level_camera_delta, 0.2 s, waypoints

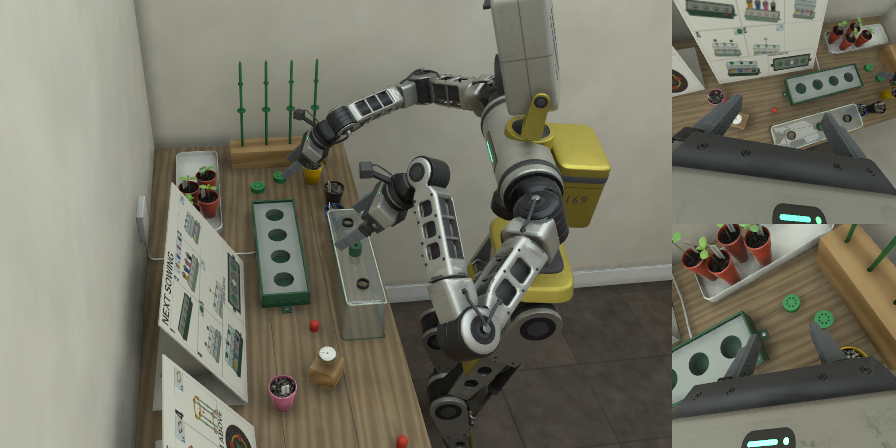R -66 1118 1523, -63 77 8, 12 0 99, 68. L 79 895 1032, -61 77 19, 30 0 95, 110. Base. Camera 1231, 4 65 76, 100 -5 0

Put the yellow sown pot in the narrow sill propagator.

R551477549495524486500 L501500501500501501500 B500500500
